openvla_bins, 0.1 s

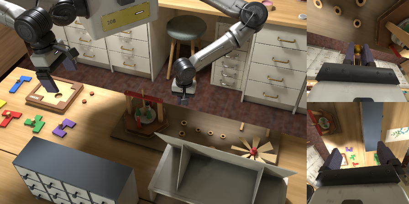R -270 -73 962, 24 75 62, -34 66 -66, 94. L 131 -6 1408, 5 70 71, -97 -13 20, 21. Base. Camera 1149, -5 -70 -72

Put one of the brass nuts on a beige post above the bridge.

128 128 128 128 128 128 255 115 122 116 128 128 128 45 128 128 128
